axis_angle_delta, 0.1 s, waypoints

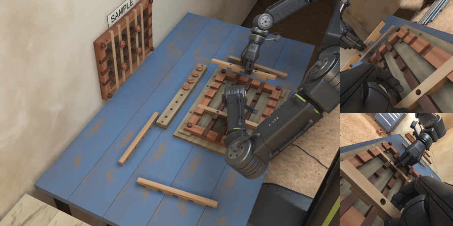R 370 -203 105, 5 6 -100, -2 100 6, 13, tips 13 25 104, 20 51 105, 6 51 105, -8 36 47, -18 35 43. L 334 24 61, 5 1 -100, -2 100 1, 25, tips 12 -20 105, 20 -57 106, 5 -58 105, -8 -36 47, -18 -35 43. Base. Camera 119 1073 1102, 31 -64 -71, -89 -45 1

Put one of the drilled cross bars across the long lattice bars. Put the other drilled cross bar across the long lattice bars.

right position: -3.6 9.4 -1.0; rotation: -1.00 -0.08 -0.01 15.8; gripper: 0.1; thumb: 0.0 1.6 -0.5; index: -0.1 -0.6 -0.2; middle: -0.1 -0.9 -0.4; ring: 0.0 0.0 0.0; little: 0.1 -0.1 0.1
left position: 1.4 8.5 3.0; rotation: -0.13 0.44 0.89 4.8; gripper: 3.0; thumb: 0.0 0.3 0.0; index: 0.0 -0.3 0.0; middle: 0.0 -0.3 0.0; ring: 0.0 0.3 0.6; little: 0.1 0.1 0.6
base: 0.1 0.1 0.0
